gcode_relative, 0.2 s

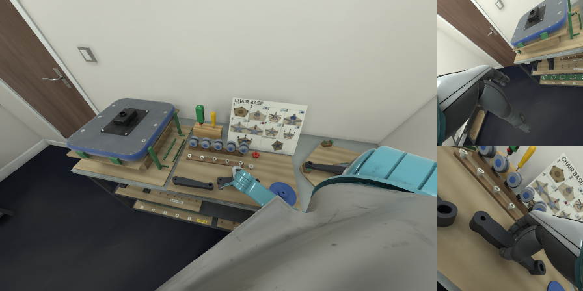R 350 -319 38, 0 0 -100, 79 -61 0, 29, tips 15 25 124, 21 70 125, 4 70 125. L 366 422 349, 0 0 -100, -100 0 0, 96, tips 15 12 123, 21 -106 124, 4 -106 125. Base. Head -34 48. Camera 96 -44 718, 55 -37 -74, -56 -83 0

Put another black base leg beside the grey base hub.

T1 G91 G1 X0.2 Y-1.3 Z5.4 A0.0 B0.0 C0.3 S12.0
T1 M100 (thumb) 0.7 10.4 -4.4
T1 M100 (index) 0.1 -7.5 -3.3
T1 M100 (middle) 0.0 -3.9 -1.8
